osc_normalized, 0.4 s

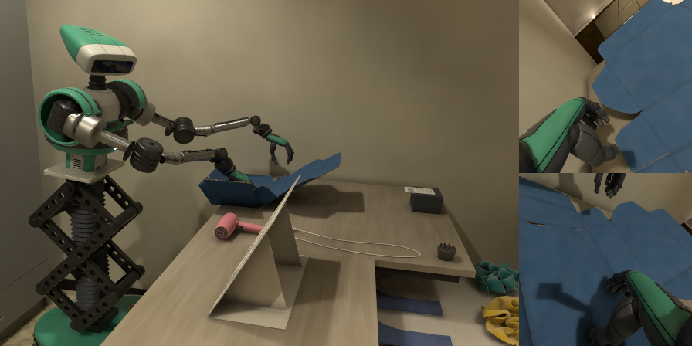R 553 175 817, 0 1 -100, 81 58 1, 75, tips 15 1 124, 21 92 125, 4 91 125, -12 93 121, -28 94 107. L 677 476 911, 15 0 -99, -99 -2 -15, 40, tips 15 -19 125, 21 -74 125, 4 -74 126, -12 -75 122, -28 -77 110. Base. Camera 985 -1706 1462, -18 95 -27, 98 19 3

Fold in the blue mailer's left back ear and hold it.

[0.001, 0.002, -0.009, 0.000, 0.000, 0.000, -0.59, 0.005, 0.001, 0.006, 0.000, 0.000, 0.000, 0.002, 0.006, 0.003, 0.000, 0.000, 0.000, 0.000, 0.000, 0.000, 0.027, 0.003, -0.058, -0.005, 0.000, 0.002, 0.17, 0.000, 0.000, 0.000, 0.000, 0.000, 0.000, 0.000, 0.000, 0.000, 0.000, 0.000, 0.000, 0.000, 0.000, 0.000, 0.000, 0.000, 0.000]
